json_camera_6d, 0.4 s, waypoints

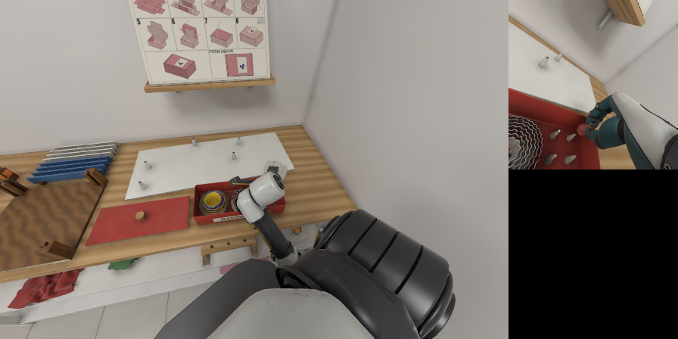R 67 40 657, 14 44 89, 17 -89 41, 5, tips 15 37 124, 24 57 125, 6 57 125, -10 41 59, -21 40 53. Base. Camera 608, 2 -66 -75
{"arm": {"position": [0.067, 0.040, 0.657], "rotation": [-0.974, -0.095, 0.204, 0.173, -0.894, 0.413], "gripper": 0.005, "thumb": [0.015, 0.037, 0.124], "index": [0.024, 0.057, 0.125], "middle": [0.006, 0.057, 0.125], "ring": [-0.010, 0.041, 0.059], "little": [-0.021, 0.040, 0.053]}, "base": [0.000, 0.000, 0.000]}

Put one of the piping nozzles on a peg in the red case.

{"arm": {"position": [0.066, 0.045, 0.664], "rotation": [-0.975, -0.094, 0.203, 0.172, -0.894, 0.414], "gripper": 0.000, "thumb": [0.016, 0.044, 0.122], "index": [0.023, 0.053, 0.124], "middle": [0.006, 0.054, 0.124], "ring": [-0.010, 0.041, 0.060], "little": [-0.021, 0.040, 0.054]}, "base": [0.000, 0.000, 0.000]}
